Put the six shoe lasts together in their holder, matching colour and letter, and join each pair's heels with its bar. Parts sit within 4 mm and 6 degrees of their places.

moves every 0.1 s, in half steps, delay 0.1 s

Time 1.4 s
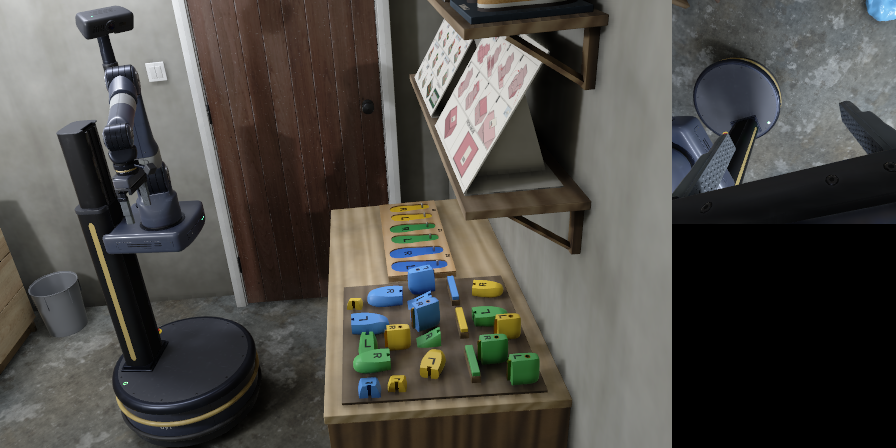C527 R339681652500600500488500401110e323604733

hold
B501498500
B503494501
B506489501
B510483501
B513477502
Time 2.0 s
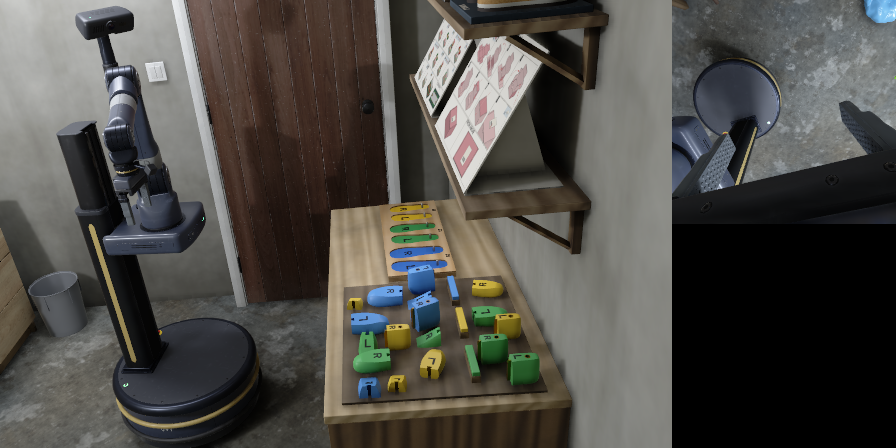C527 R341681649500600500489500401110e324604730

B516471503
B519466503
B522461504
B524457504
B526453505
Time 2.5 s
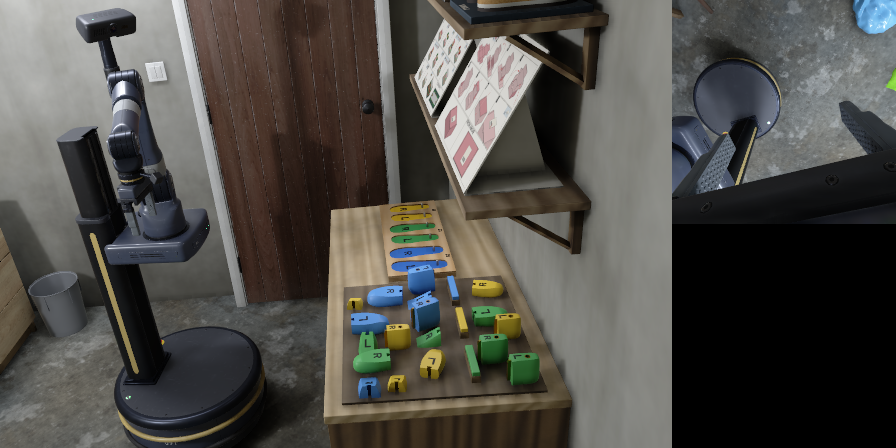C527 R350681631500600500490500401110e331604713

B528449505
B530445505
B532443505
B534441506
B535439506
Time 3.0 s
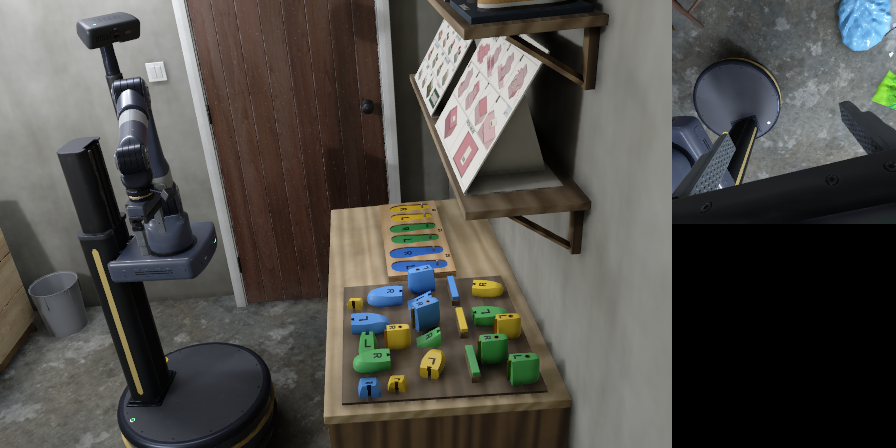C527 R367681597500600500492500400110e348604677

B535438506
R500500500 B535437506
B535436506
B535437506
B535438506
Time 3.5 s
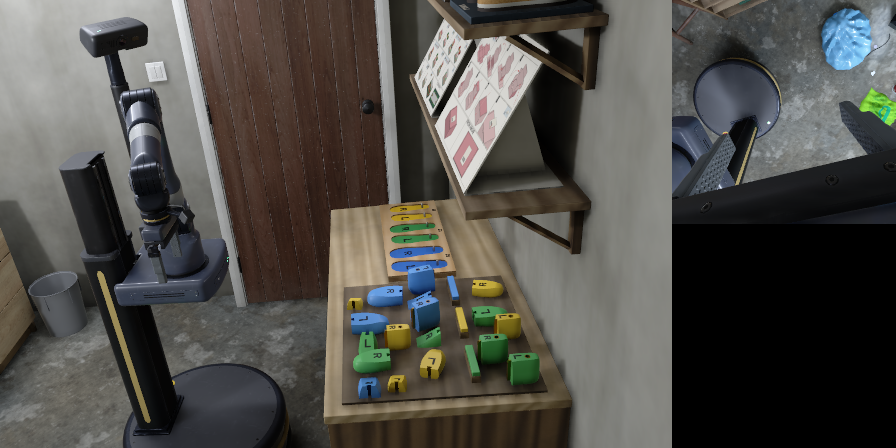C527 R386682562500600500494500400110e365604641

B534440506
B533442505
B531443505
B529446505
B528450505
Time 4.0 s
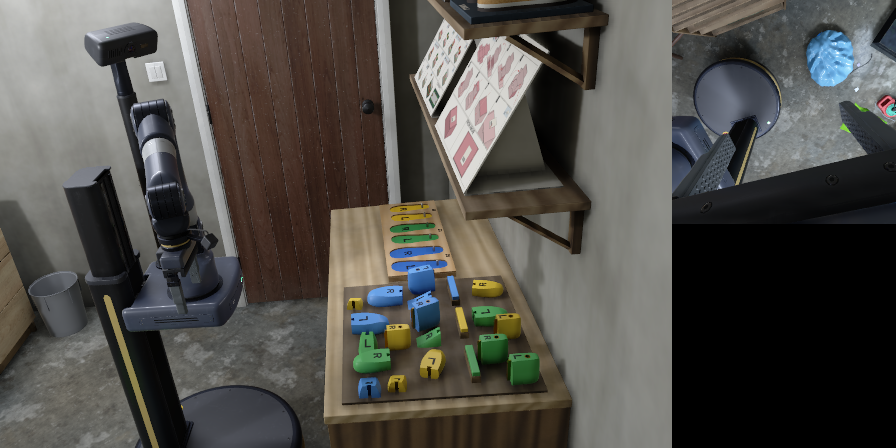C527 R402682533500600500496500400110e378604615

B526454505
B524458504
B521462504
B518467503
B515473503
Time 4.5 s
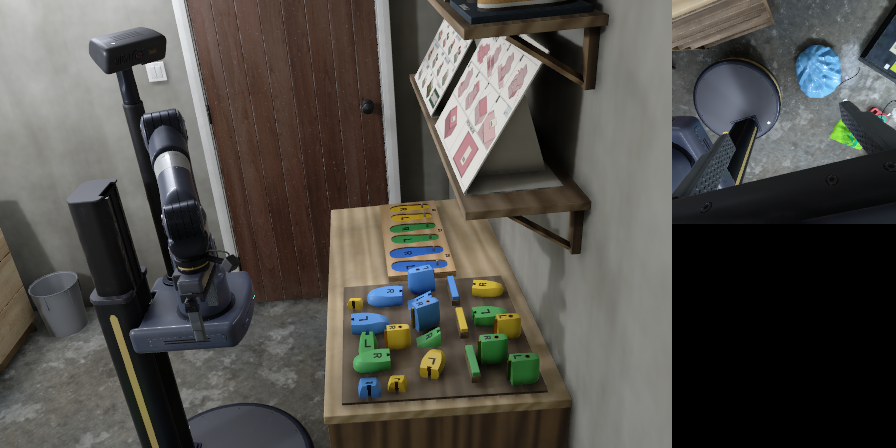C527 R417682508500600500498500400110e393604587

B513477502
B510483501
B506489501
B503495501
hold
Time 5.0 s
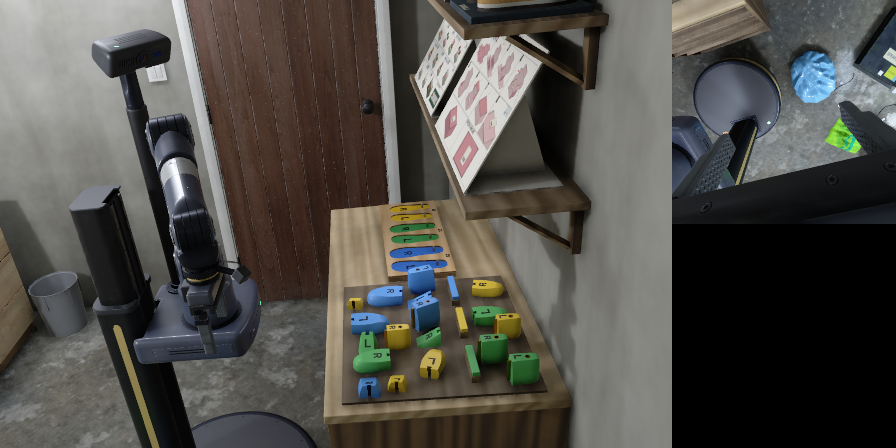C527 R422682500500600500498500400110e398604579

B500499500
B501498500
B502497500
B502496500
B502495500
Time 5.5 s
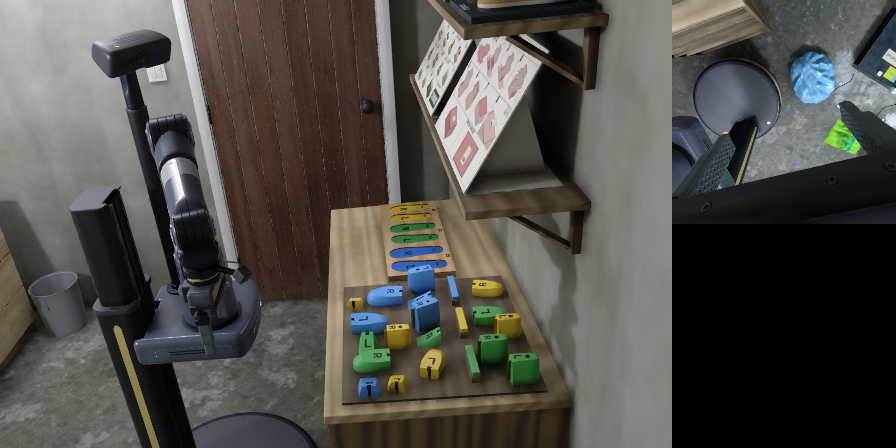C527 R423682499500600500498500400110e398604578

B503495501
B504494501
B504493501
B504493500
B504493500
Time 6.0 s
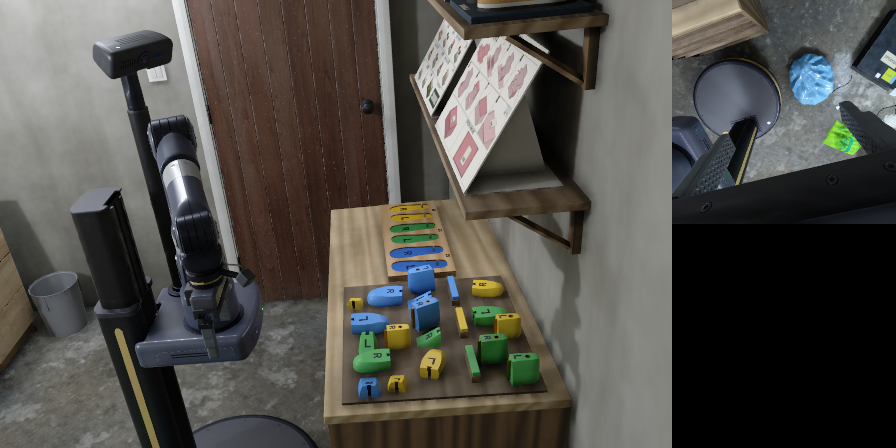C527 R425682496500600500499500400110e400604575

B504492501
B505491501
B505491501
B505491501
B505490501
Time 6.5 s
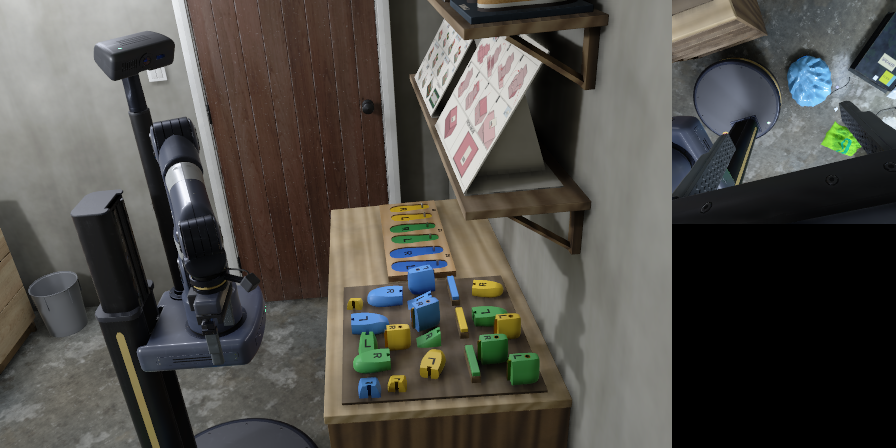C527 R427682492500600500499500400110e402604570

B505490501
B505491501
B505491501
B505491501
B505492501
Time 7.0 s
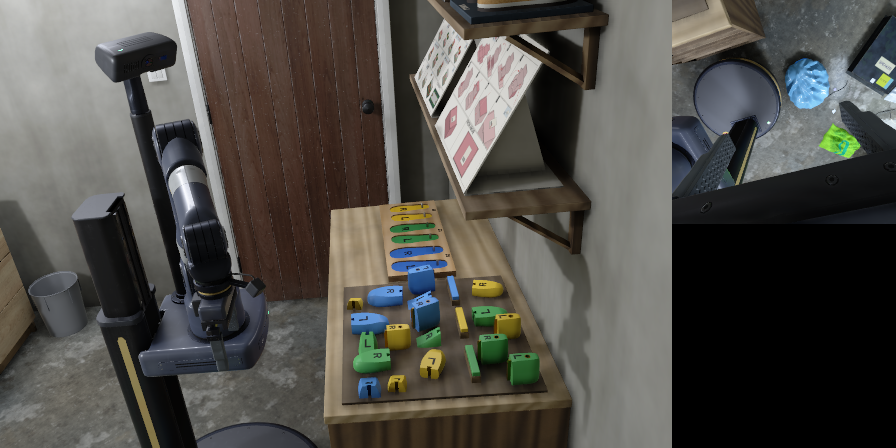C527 R431682486500600500499500400110e405604564

B505492500
B504492500
B504493501
B504494501
B503494501
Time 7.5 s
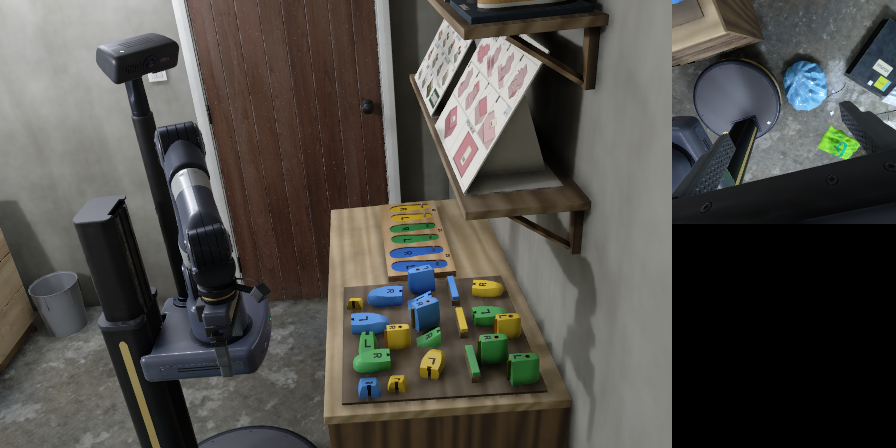C527 R433682483500600500500500400110e407604561

B502495500
B502496500
B502497500
B502497501
hold
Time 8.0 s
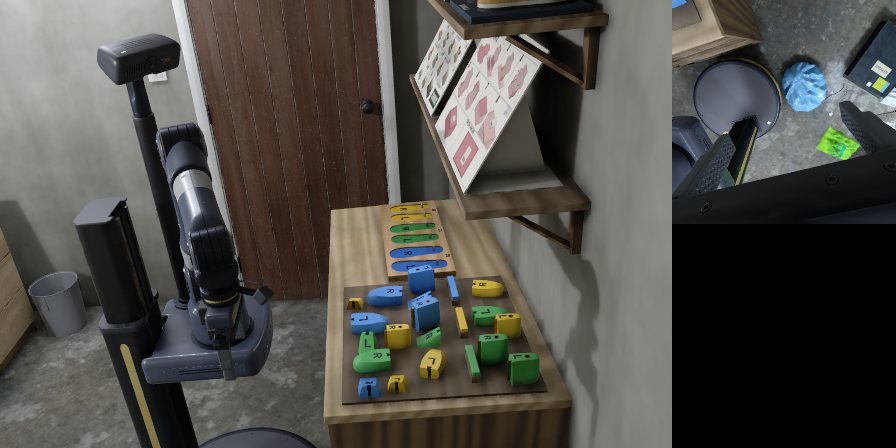C527 R435682480500600500500500400110e409604558

hold
hold
B500499500
hold
B501498500
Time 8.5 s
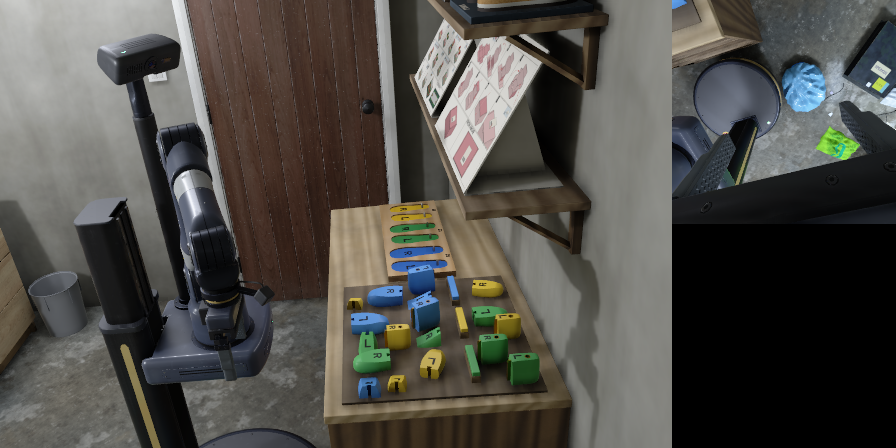C527 R435682480500600500500500400110e409604558

B502498500
B502497500
B502497500
B502496500
B502496501
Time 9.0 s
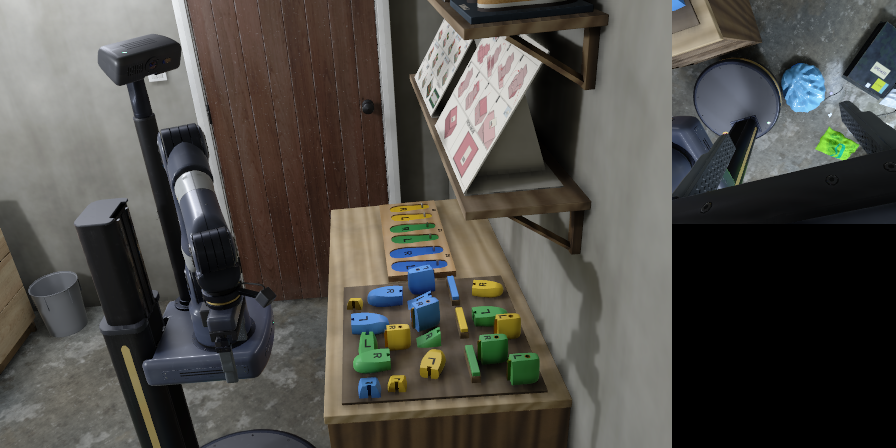C527 R436682479500600500500500400110e410604557

B502496501
B502496500
B503495500
B503495501
B503495501
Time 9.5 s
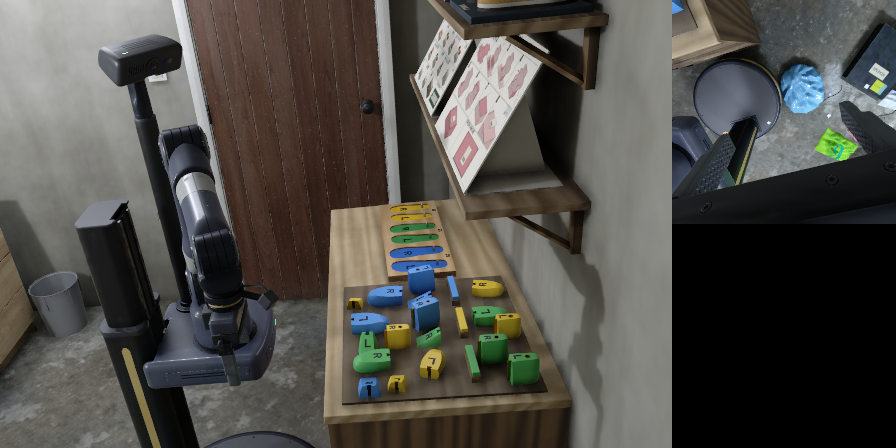C527 R437682476500600500500500400110e412604554

B502496500
B502496500
B502496500
B502496500
B502496501
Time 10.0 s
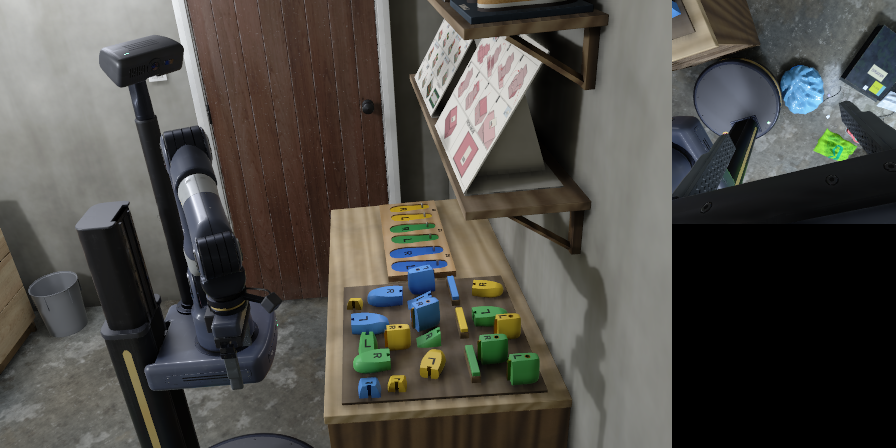C527 R439682474500600500500500400110e413604552

B502496501
B502497500
B502497500
hold
B501498500
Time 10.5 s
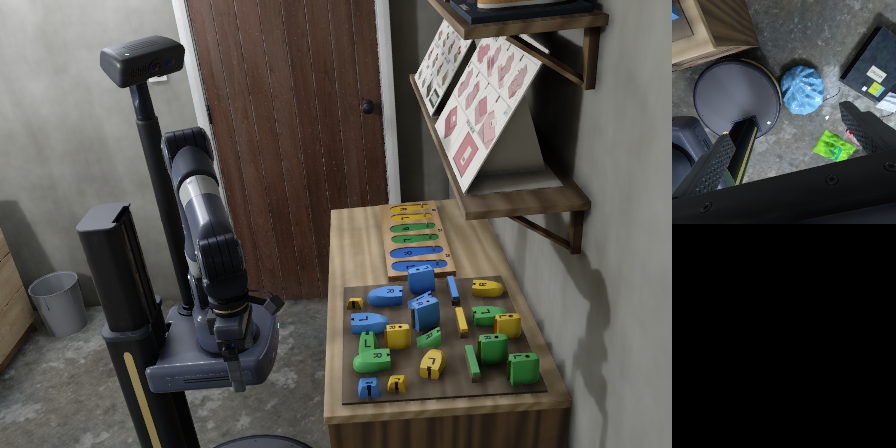C527 R440682472500600500500500400110e414604550

hold
hold
hold
hold
hold
R509500514500500500460
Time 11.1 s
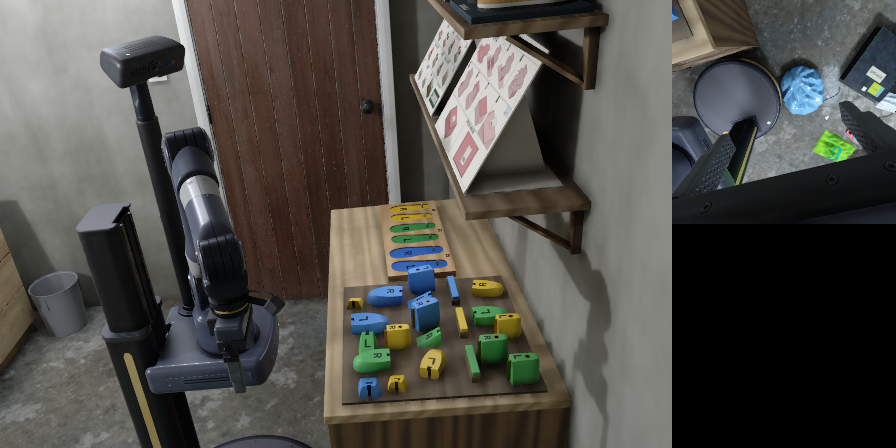C527 R440682472500600500500500400110e414604550

R518500530500498500460
R535498554500498500460
R548498573500496500466
R554498585500496500500
R556498587500496500500
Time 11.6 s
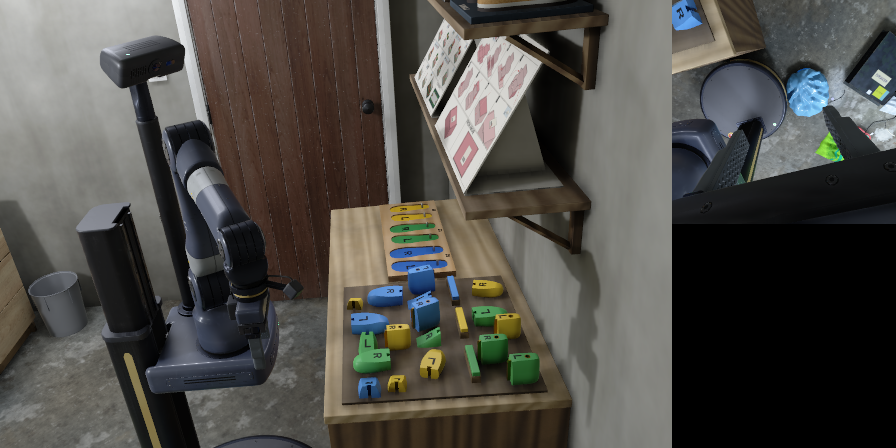C527 R449682485500600500503500400074e413603557

R557500588
R557500588502496499500
R560500590502496499500
R560498590502496499500
R560500590500496500500
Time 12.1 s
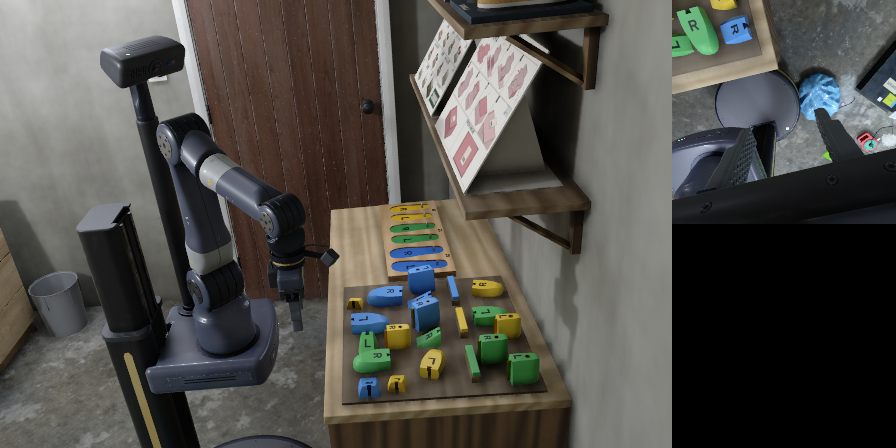C527 R464682509500600500506500400063e409602567

R557500588499496498500
R557500588502496499500
R559498588502496499500
R561498587502496499500
R560500590502496499500
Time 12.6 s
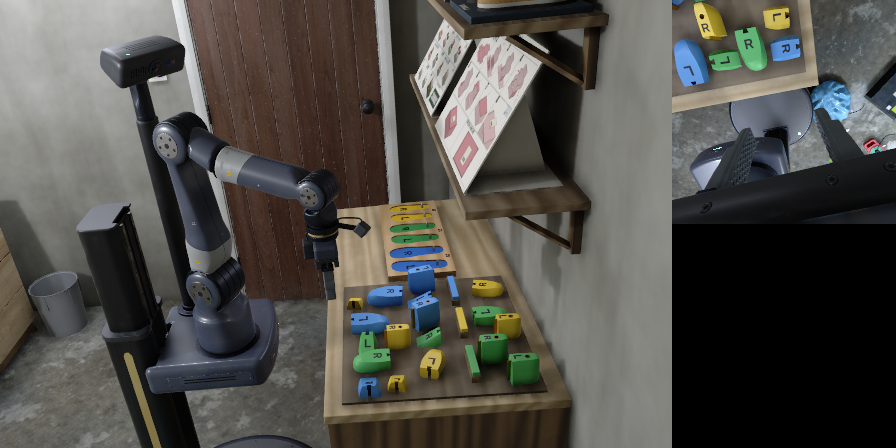C527 R482681536500600499510499401063e407602568

R560500590502496499500
R559500588502496499500
R559500588502496499500
R560500590501496497500
R559500588501496497500
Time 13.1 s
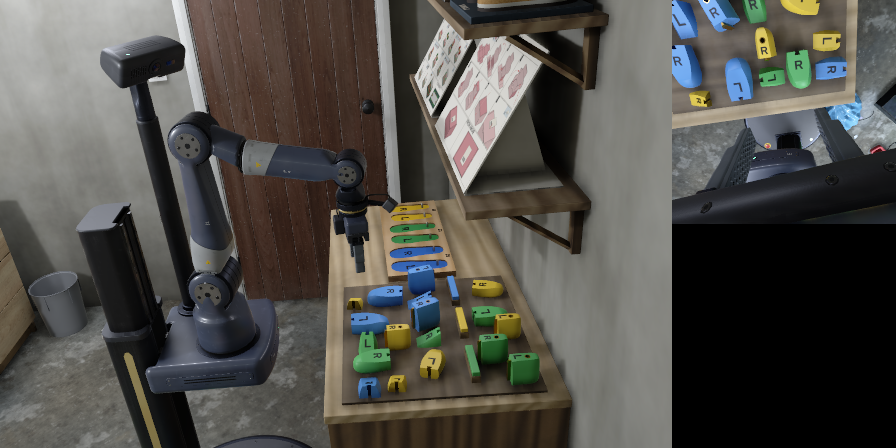C527 R498682560500600499514499401063e417602567

R559500588502496499500
R560502590500496500500
R560508590500496500500
R556524585502496499500
R554542581502496499500
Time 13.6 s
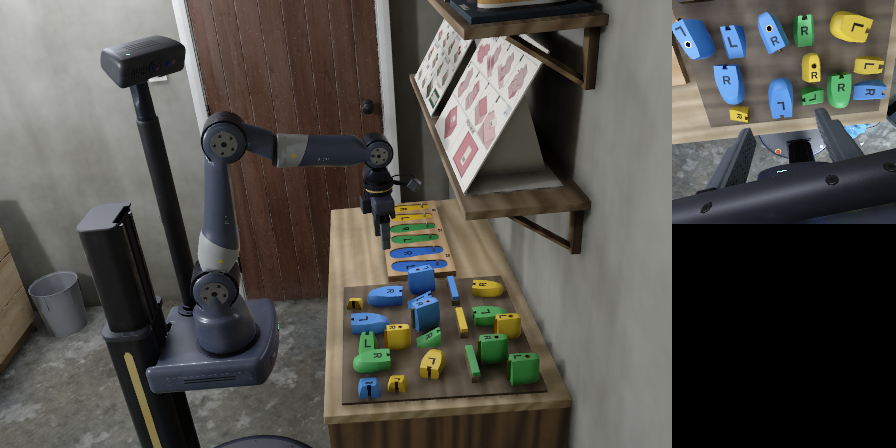C527 R512683582500600499517499402063e429605571

R551554576502496499500
R547562571502496499500
R546566569501496497500
R547568571
R547568571502496499500
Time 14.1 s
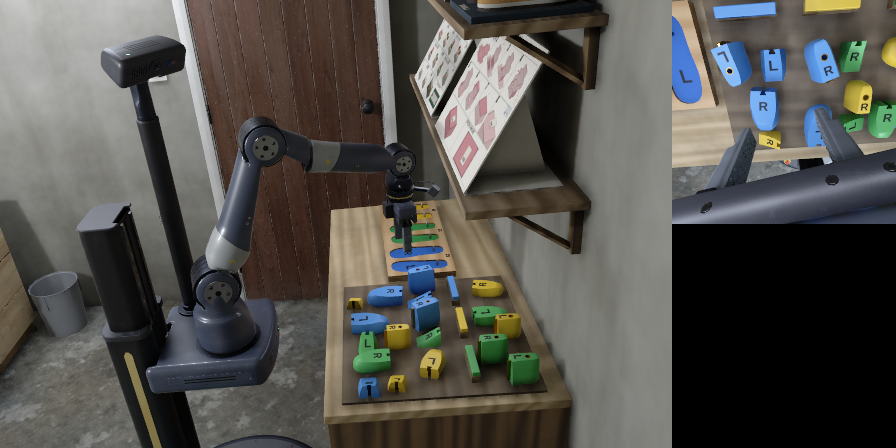C527 R526699602500600499521499402063e448612579

R544566570
R543566566500496500500
R539564561
R530550545
R517530526501498497500
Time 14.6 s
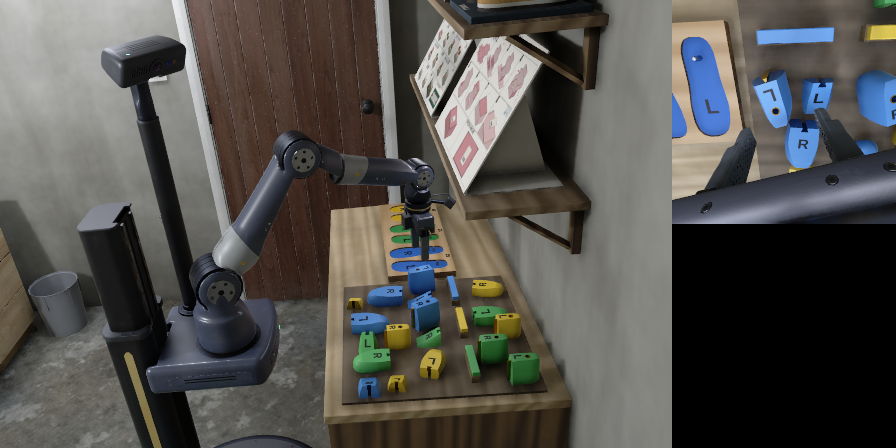C527 R538717621499600499523499403063e465626591

R506512511
hold
hold
hold
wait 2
R498496494
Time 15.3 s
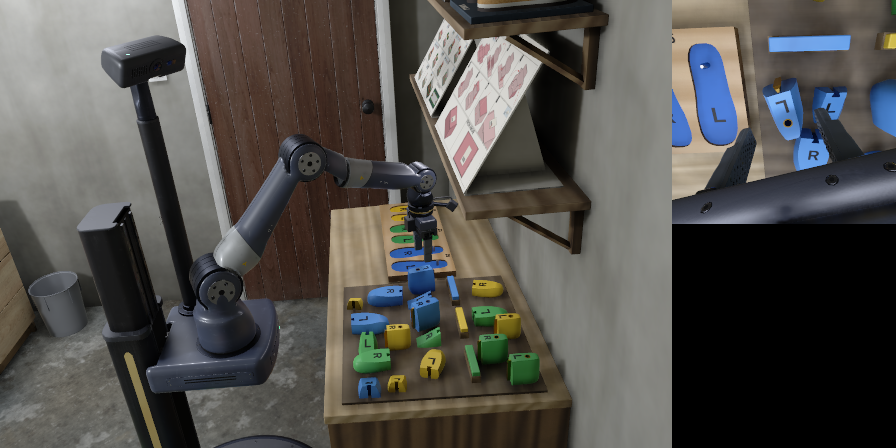C527 R540720623500600500524500403063e467629593

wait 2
R497498499
hold
R496500499
R491506499
R487514498
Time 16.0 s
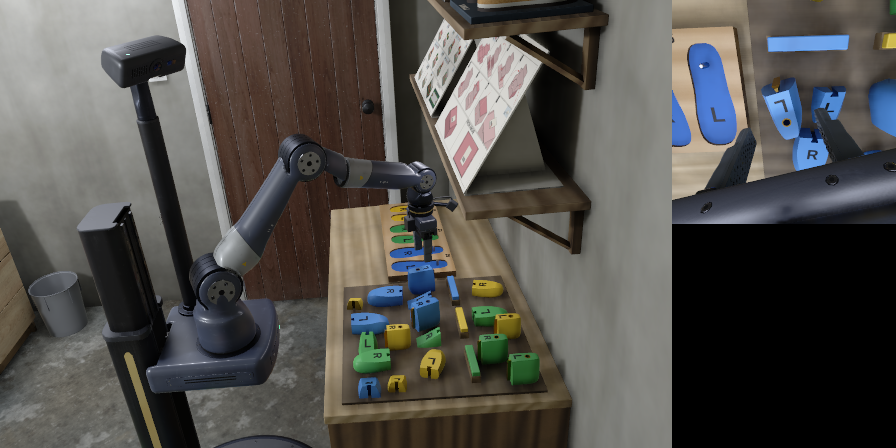C527 R539720623500600500524500403063e467629593

R489524497
R493532498
R497528499
R497518499
R497508499
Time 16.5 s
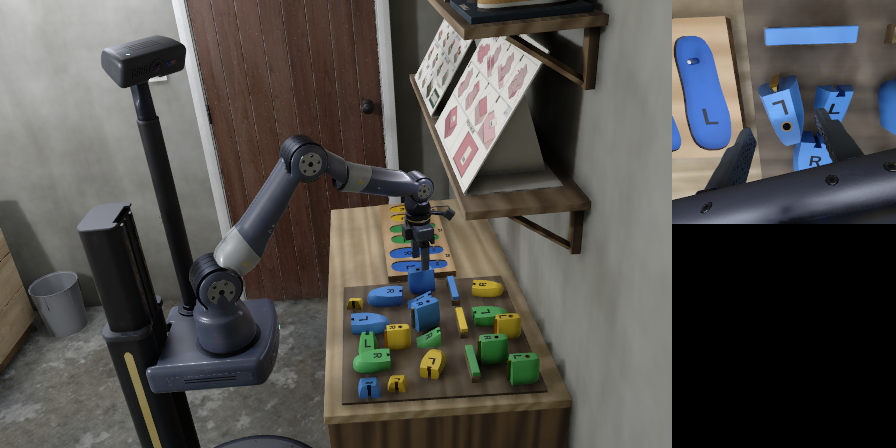C527 R538727623500600500524500403063e468630594

hold
hold
hold
R499518498502498499500
R499540498
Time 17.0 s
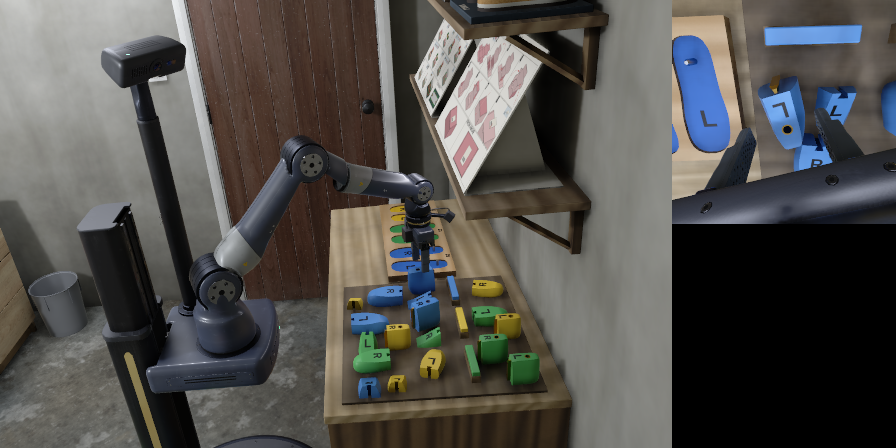C527 R538728623500600500524500403063e468630594

R497560499
R497570499
R497560499
R499538498500500500460
R499518498500500500460
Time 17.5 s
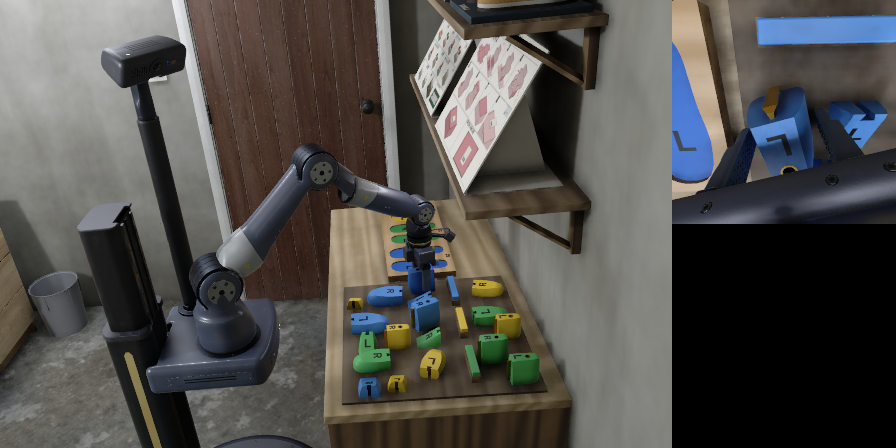C527 R538745623500600500525500403058e474637596

R497506497500500500460
R497500499500500500460
R497500499500500500490
R497500499500500500490
R497500499500500500490
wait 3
R497484499500498500500
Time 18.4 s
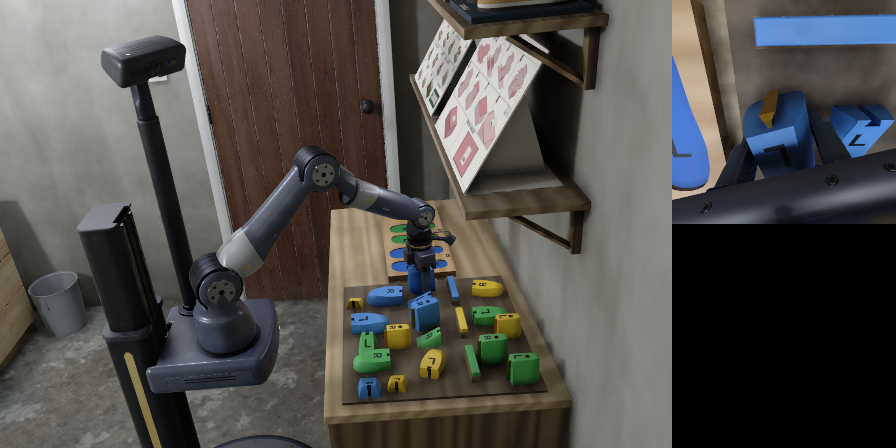C527 R538746623500600500525500403050e474638597

R498466501500494500500
R501442504502486499500
R503428508502476499500
R503438509500468500500
R504460511500464500500
